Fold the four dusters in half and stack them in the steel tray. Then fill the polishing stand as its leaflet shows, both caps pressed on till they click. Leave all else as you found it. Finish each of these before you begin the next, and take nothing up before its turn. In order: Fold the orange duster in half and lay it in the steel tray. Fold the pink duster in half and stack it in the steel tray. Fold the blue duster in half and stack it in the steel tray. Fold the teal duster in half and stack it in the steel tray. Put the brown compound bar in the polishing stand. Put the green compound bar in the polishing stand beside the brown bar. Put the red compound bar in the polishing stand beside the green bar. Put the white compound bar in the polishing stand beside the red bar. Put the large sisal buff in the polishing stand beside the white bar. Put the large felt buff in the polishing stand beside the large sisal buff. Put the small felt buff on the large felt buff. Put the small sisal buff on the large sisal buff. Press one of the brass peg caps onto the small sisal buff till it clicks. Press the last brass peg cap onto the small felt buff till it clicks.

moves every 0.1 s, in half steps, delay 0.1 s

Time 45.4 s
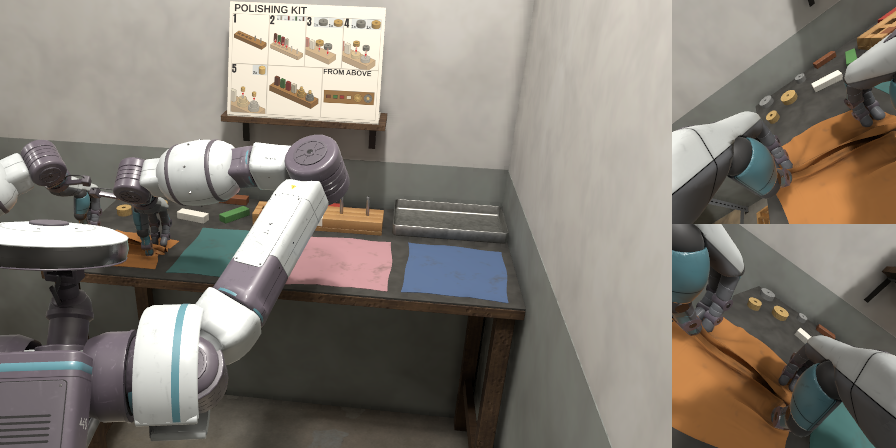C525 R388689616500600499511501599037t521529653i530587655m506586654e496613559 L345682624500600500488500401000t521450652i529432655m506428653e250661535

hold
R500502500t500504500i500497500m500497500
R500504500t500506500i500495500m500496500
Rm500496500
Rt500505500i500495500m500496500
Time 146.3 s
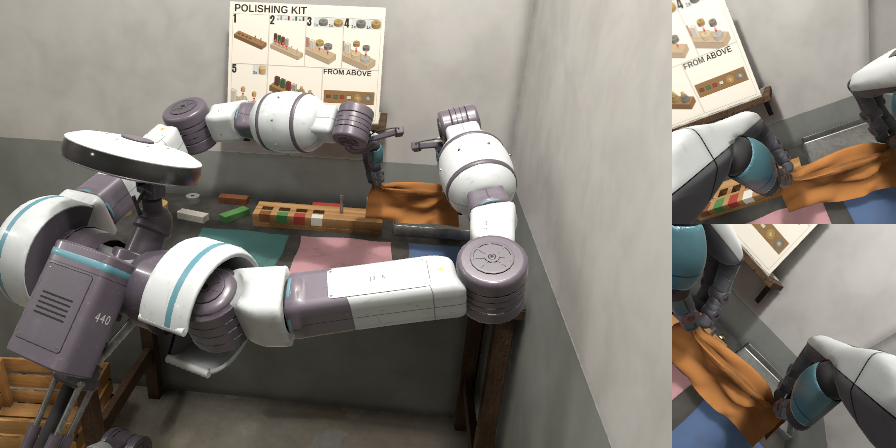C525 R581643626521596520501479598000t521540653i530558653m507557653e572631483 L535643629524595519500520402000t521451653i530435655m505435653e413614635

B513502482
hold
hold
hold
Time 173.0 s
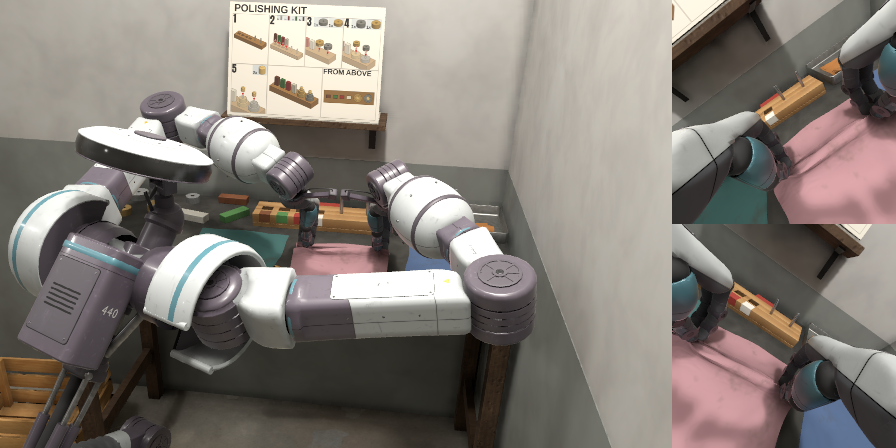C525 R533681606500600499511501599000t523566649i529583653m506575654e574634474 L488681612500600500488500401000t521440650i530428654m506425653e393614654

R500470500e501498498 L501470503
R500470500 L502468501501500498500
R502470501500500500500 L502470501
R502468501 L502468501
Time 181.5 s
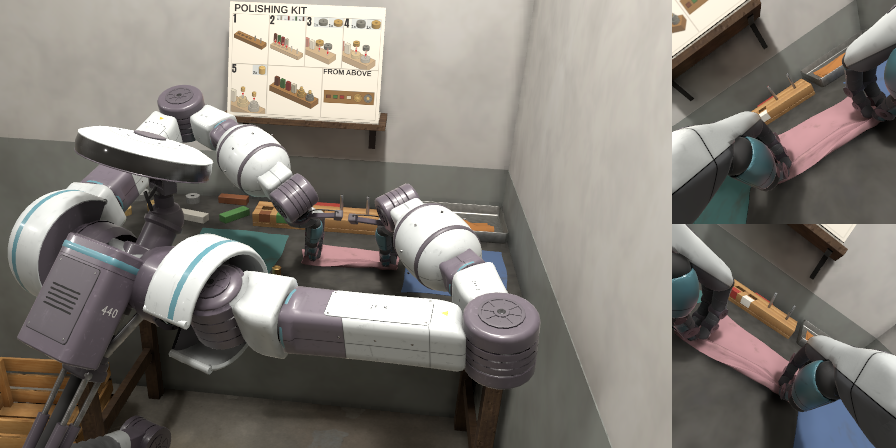C525 R538686596501600509511491599000t523566649i529583653m506575654e571642456 L493686602503600508489508401000t521440650i530428654m506425653e407609647

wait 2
L500498500t502491496i500509497m500501500
Lt501506500i500501499m500497501
L500498500t501522503i500492501m500493502
Lt501524503i500488501m500491502
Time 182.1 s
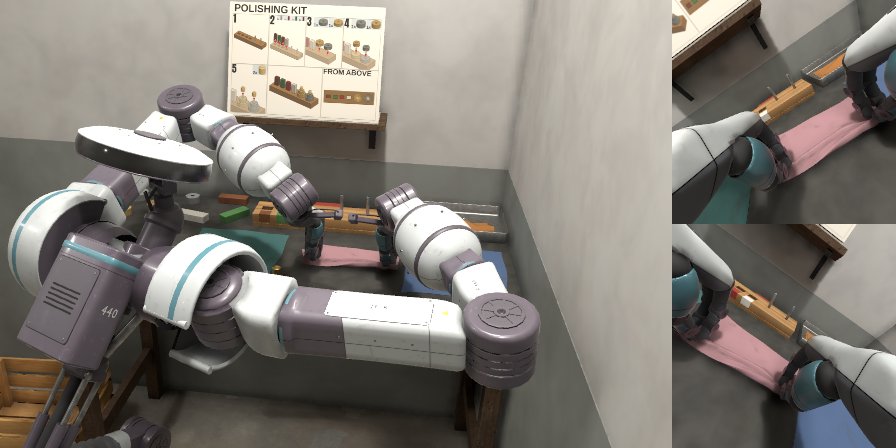C525 R538686596501600509511491599000t523566649i529583653m506575654e571642456 L493686602503600508489508401000t521441650i530428653m506425653e407609647

Lt500522502
hold
hold
hold
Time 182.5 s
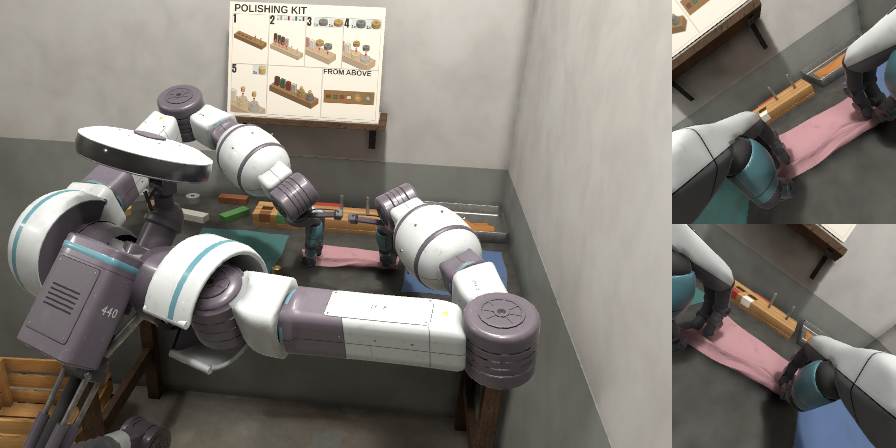C525 R538686596501600509511491599000t523566649i529583653m506575654e571642456 L493686602503600508489508401029t521466653i530417654m506416655e407609647

hold
hold
L500492500
L500482500
L500474500498500499500
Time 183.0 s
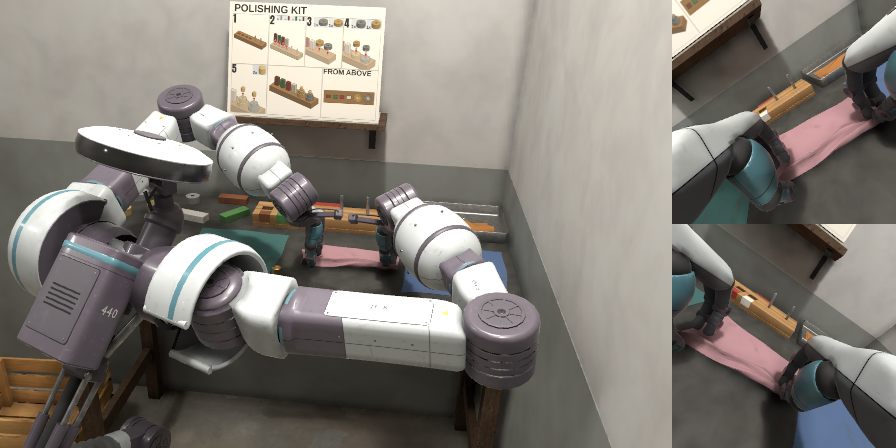C525 R538686596501600509511491599000t523566649i529583653m506575654e571642456 L493685602503600508489508401031t521468653i530416654m506416655e406609647

L500470500496500498500
L499470502496500498500
L498476504495500497500
L500482513495500497500
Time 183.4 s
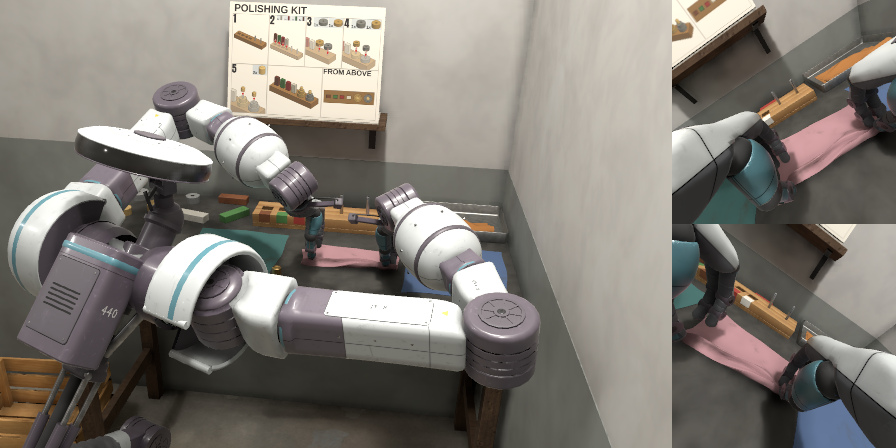C525 R538686596501600509511491599000t523566649i529583653m506575654e571642456 L492679602503600506489506401031t521468653i530416654m506416655e404607647

L501490525494500499500
L501494534494500499500e467504512
L501496537e467502512
L502496530496500498500
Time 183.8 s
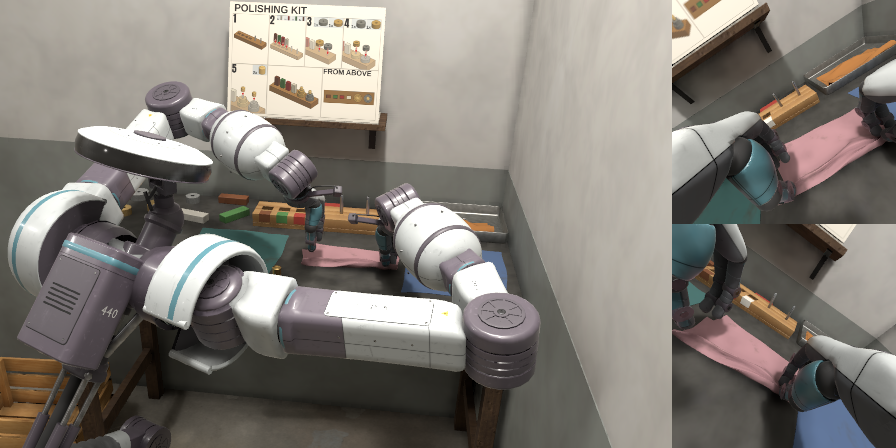C525 R538686596501600509511491599000t523566649i529583653m506575654e571642456 L493676607505600502489502401031t521468653i530416654m506416655e398608650

L502498523
hold
L500502504
hold
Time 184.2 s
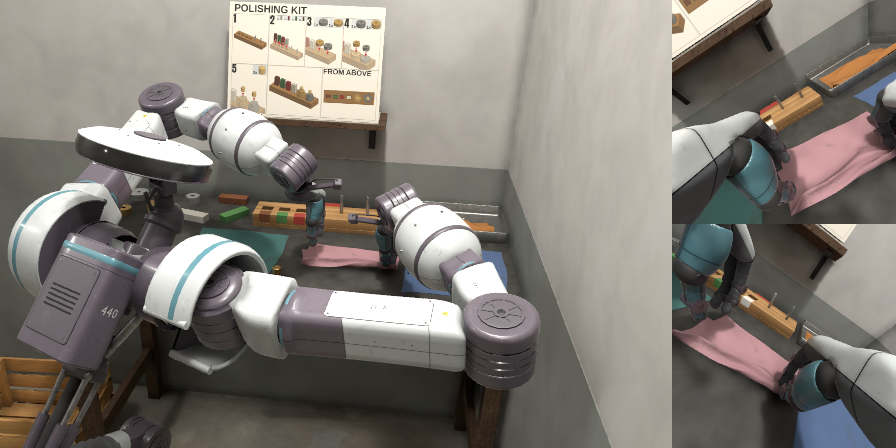C525 R538686596501600509511491599000t523566649i529583653m506575654e571642456 L493676612505600500489500401031t521468653i530416654m506416655e394609651

L500500500
hold
hold
L500502504t500496500i500503500m500504500
L499502511t500493500i500506500m500508500
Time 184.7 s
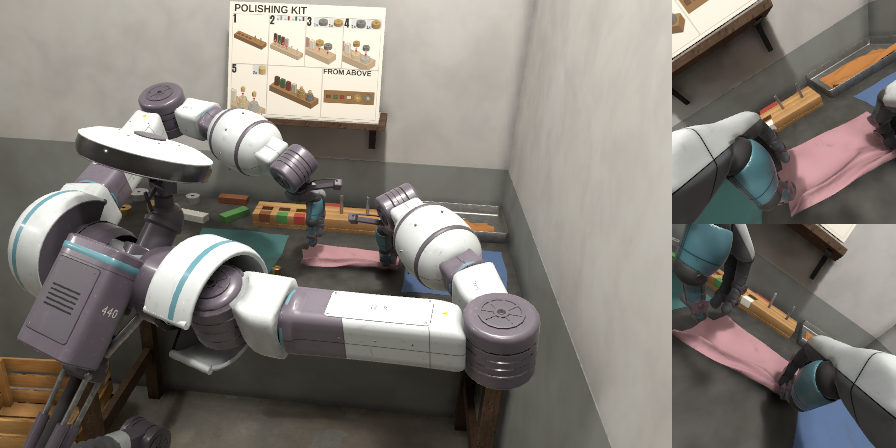C525 R538686596501600509511491599000t523566649i529583653m506575654e571642456 L493676612505600500489501401031t521468653i530416654m506416655e394609651

L495506518499502502500t500490500i500509500m500510500
L495510522t500490500i500511500m500506499
L494514524499500502500t500497500i500505500m500506499
L495516522t500497500i500504500m500504500
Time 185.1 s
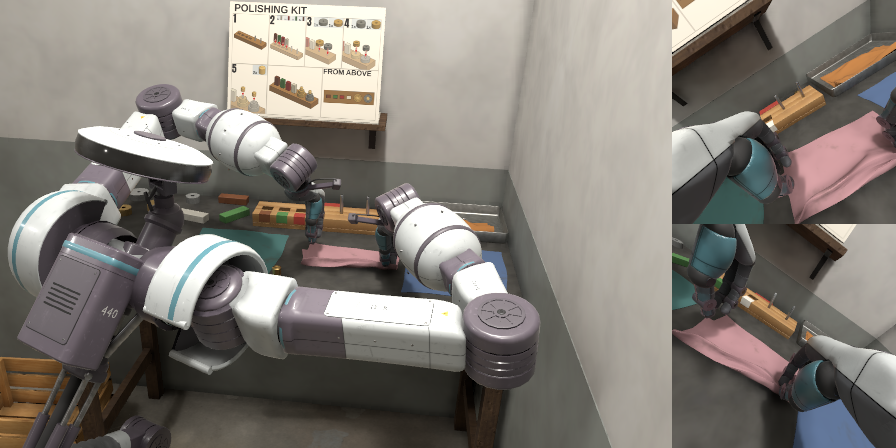C525 R538686596501600509511491599000t523566649i529583653m506575654e571642456 L492678616504600500488500401011t521457653i530427655m506426654e392610652

L497518519499500502500t500499500m500501500
L498520513t501492498i499506498m500501499
L499522506499500502500t500499500i500501500m500501500e499504502
L500526504t500497499i500503499m500502500
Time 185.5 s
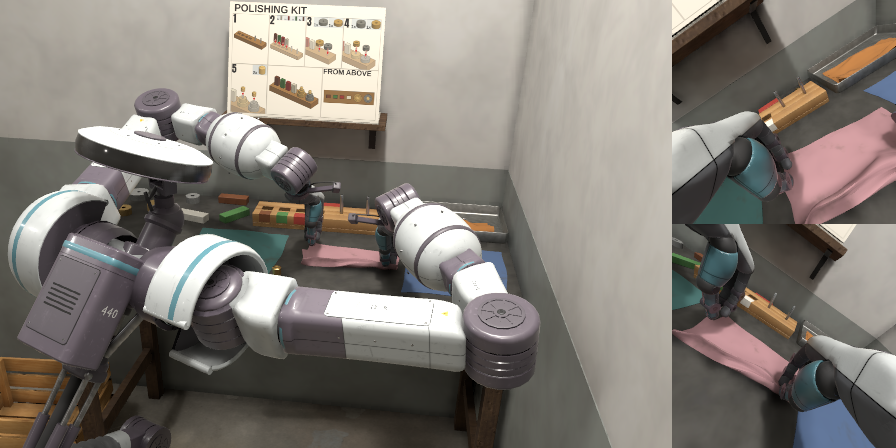C525 R538686596501600509511491599000t523566649i529583653m506575654e571642456 L491682619503600499489499401003t522453652i530431654m506429654e390613654

L501526503499500502500t501492497i500506498m500504499
L501524503t500501500i500499500m500499500
L499520502499500502500t500496499i500502499m500501499
L499514502t500497500
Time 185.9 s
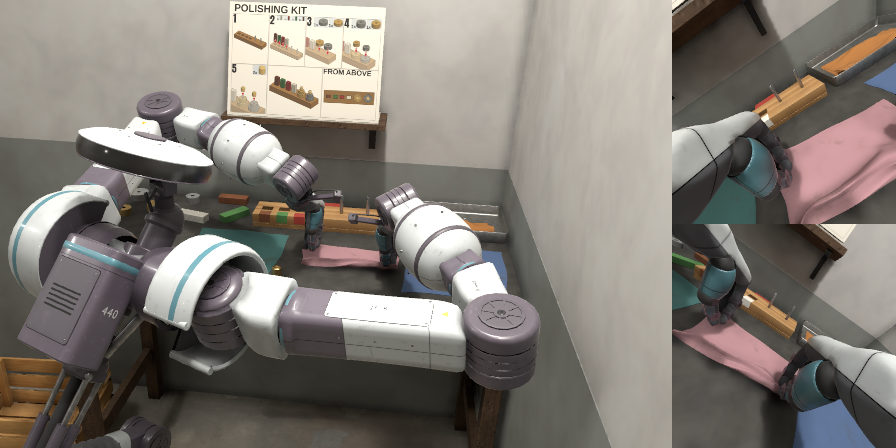C525 R538686596501600509511491599000t523566649i529583653m506575654e571643456 L492687620502600498489498401000t522451651i530432653m506430654e391615655

L500508500t501491497i500506498m500503499
L500502500t501490497i500507498m500503499
Lt499506502i500496502m500498502
hold
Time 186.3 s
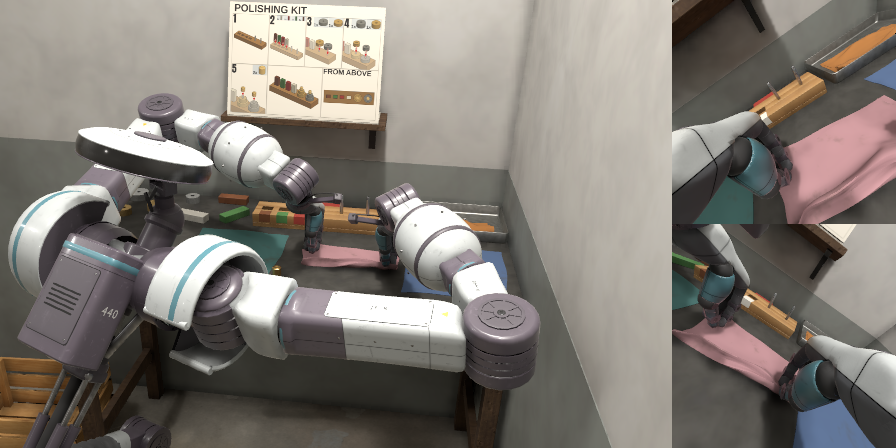C525 R538686596501600509511491599000t523566649i529583653m506575654e571643456 L491689620502600498489498401000t522448651i530434653m506433653e391617655

hold
Lt500503501m500499500
L500502500
L500504500
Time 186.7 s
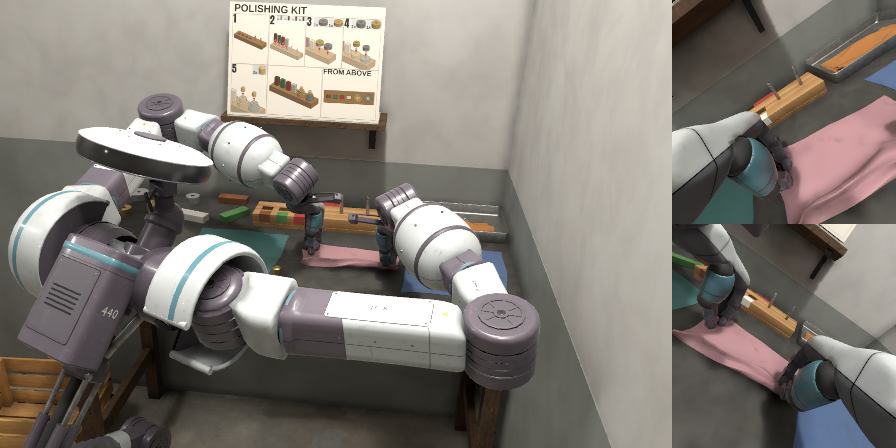C525 R538686596501600509511491599000t523566649i529583653m506575654e571643456 L491689620502600498489498401004t521454653i530430655m506430655e391617655

hold
L502502505
L503504511
L506504514
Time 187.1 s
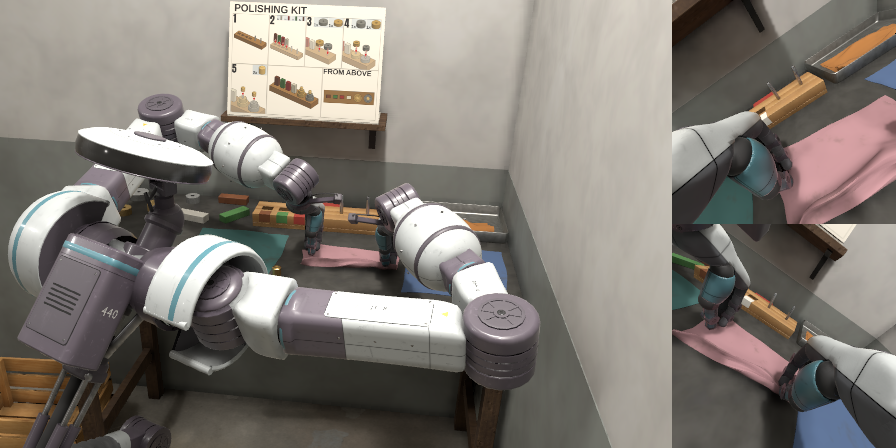C525 R538686596501600509511491599000t523566649i529583653m506575654e571643456 L492689621501600498489498401004t521455653i530430655m506430654e391617655

L505502516
L505504516m500499501
L505504516m500498501
L506502514t501499500
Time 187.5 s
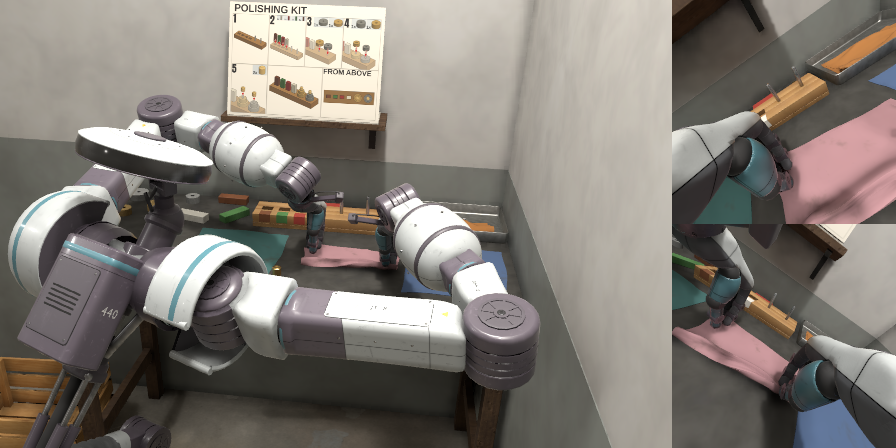C525 R538686596501600509511491599000t523566649i529583653m506575654e571643456 L493689624501600498489498401005t521456654i530430655m506430654e390618655

L506504514
L506504514
L505502516t502498499
L505504516i500499500
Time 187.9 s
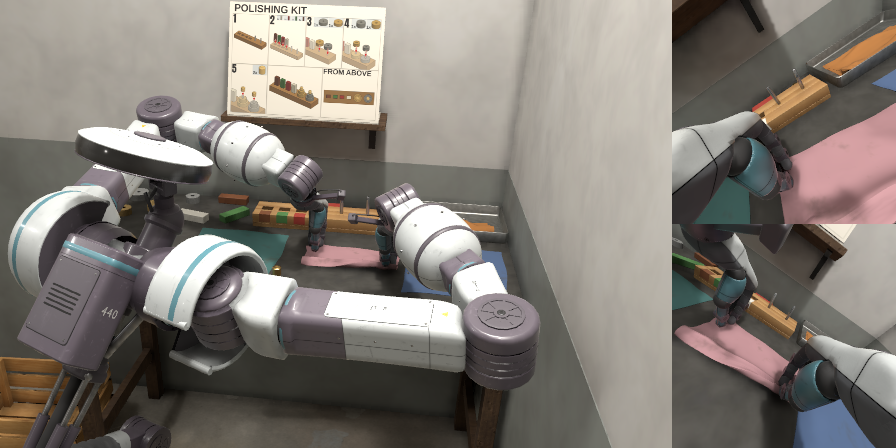C525 R538686596501600509511491599000t523566649i529583653m506575654e571643456 L494689627501600498489498401005t521456654i530430655m506430654e390618656

L505504516m499498501
L504502513
L504502513m500497501
L505504516
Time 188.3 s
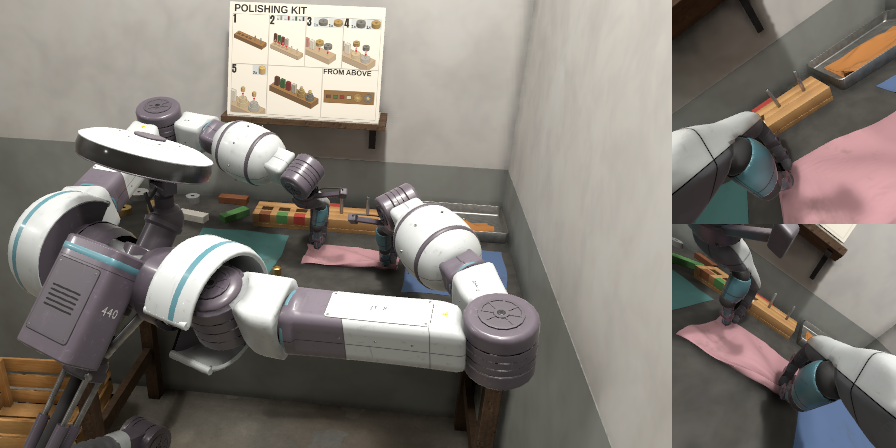C525 R538686596501600509511491599000t523566649i529583653m506575654e571643456 L495689630501600498489498401003t522454653i530430654m505430654e389619656

L505504516t499501500
Lm500496502
hold
hold
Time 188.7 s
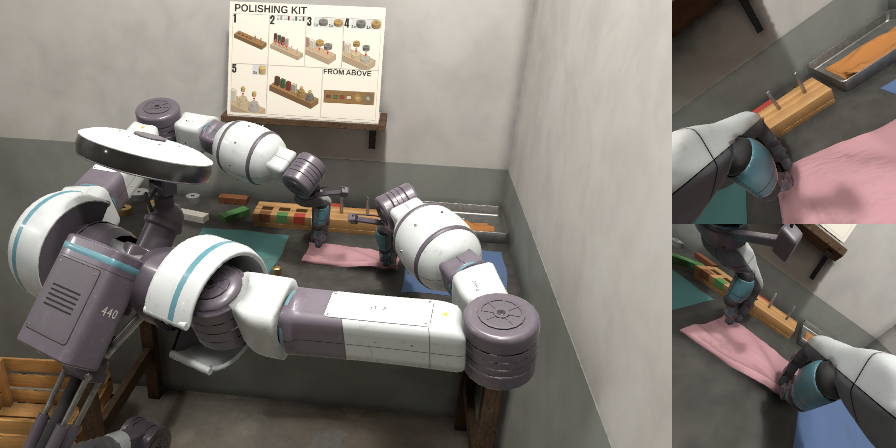C525 R538686596501600509511491599000t523566649i529583653m506575654e571643456 L496689632501600498489498401005t522455653i530430654m506430654e389620656

L500492500i500498500
L500484500503500499500t500500501
L499472497i500499500m500499501
L498466490503500499500i500501500m500502499
L498464483503500499500
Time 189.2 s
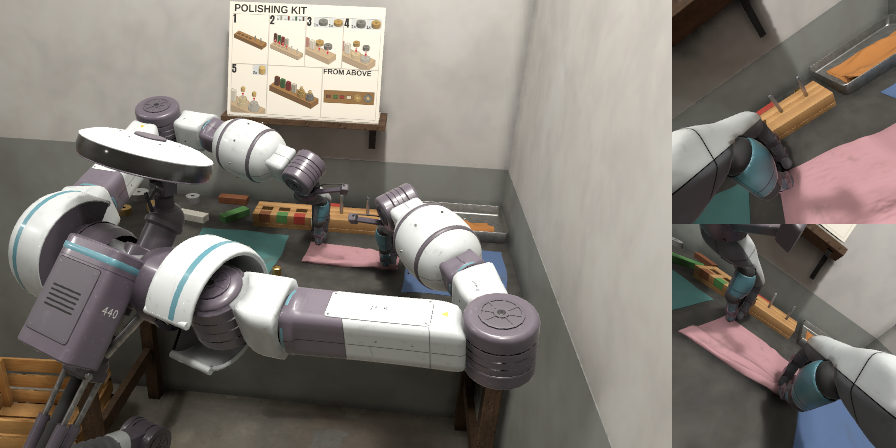C525 R538686596501600509511491599000t523566649i529583653m506575654e571643456 L496686632502600499489499401007t521455653i530428654m506427656e388618656

L498466477m500502499e502474492
L498468465e510474489
L497474453e514476489
L495482448501500498500
